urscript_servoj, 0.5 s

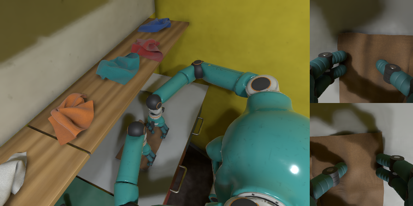R joints 82 49 -69 102 80 -86 -110, 457 -112 837, -2 1 -100, -100 0 2, 41, tips 0 -29 145, 12 29 147, -12 29 147. L joints 77 35 -58 97 -110 98 73, 457 50 837, -1 0 -100, 100 0 -1, 42, tips 0 30 145, 12 -29 146, -12 -29 146. Torso joints 452. Base. Camera 173 393 1659, 34 -61 -71, -91 -42 -7
servoj([1.4378, 0.8529, -1.2034, 1.7883, 1.3881, -1.5029, -1.9130]) # right
rq_move(172) # right
set_thumb([0.000, -0.029, 0.145]) # right
set_index([0.012, 0.029, 0.147]) # right
set_middle([-0.012, 0.029, 0.147]) # right
servoj([1.3472, 0.6059, -1.0168, 1.6902, -1.9189, 1.7073, 1.2686]) # left
rq_move(171) # left
set_thumb([0.000, 0.030, 0.145]) # left
set_index([0.012, -0.029, 0.146]) # left
set_middle([-0.012, -0.029, 0.146]) # left
set_torso([0.452])
set_base([0.000, 0.000, 0.0000])

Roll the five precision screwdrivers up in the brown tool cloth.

servoj([1.4420, 0.8424, -1.2036, 1.7581, 1.3929, -1.5033, -1.9326]) # right
rq_move(207) # right
set_thumb([0.000, -0.022, 0.145]) # right
set_index([0.012, 0.019, 0.147]) # right
set_middle([-0.012, 0.018, 0.147]) # right
servoj([1.3530, 0.6012, -1.0180, 1.6641, -1.9183, 1.7019, 1.2502]) # left
rq_move(202) # left
set_thumb([0.000, 0.023, 0.145]) # left
set_index([0.012, -0.022, 0.146]) # left
set_middle([-0.012, -0.020, 0.146]) # left
set_base([0.000, 0.000, 0.0002])
